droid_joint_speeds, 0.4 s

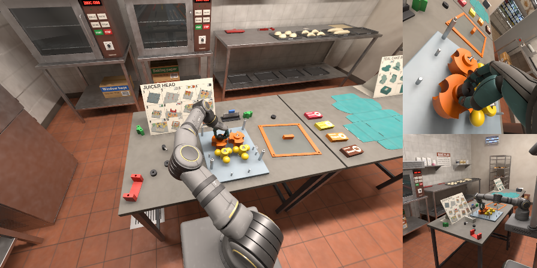R joints -40 75 -74 70 34 78 89, 549 -70 93, 1 1 -100, -31 -95 -2, 24, tips 10 20 104, 18 56 106, 3 57 105. Torso joints 591. Base. Head -12 47. Camera 18 143 713, 67 -14 -73, -20 -98 0

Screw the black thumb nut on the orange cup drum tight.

[0.29, 0.07, 0.07, -0.45, 0.07, 0.41, 0.51, 0.89, -0.002, -0.016, 0.005, 0.001, 0.012, 0.004, -0.001, 0.005, 0.002, 0.000, 0.000, 0.000, 0.000, 0.00, 0.00]
